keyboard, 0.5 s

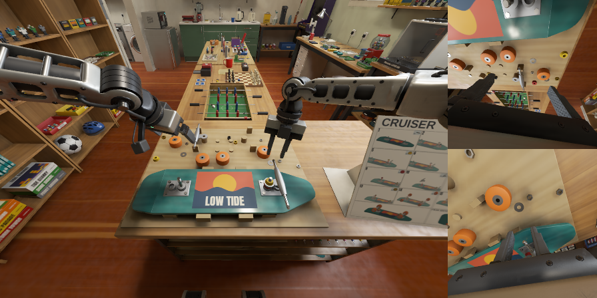R 179 375 357, -9 97 -21, 94 1 -33, 35. L -152 298 357, 14 88 45, -95 0 31, 110. Base. Head 0 45. Camera 468, 0 71 71, 100 0 0

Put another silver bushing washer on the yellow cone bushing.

R> d6 f34 w13 i1 q5 l1
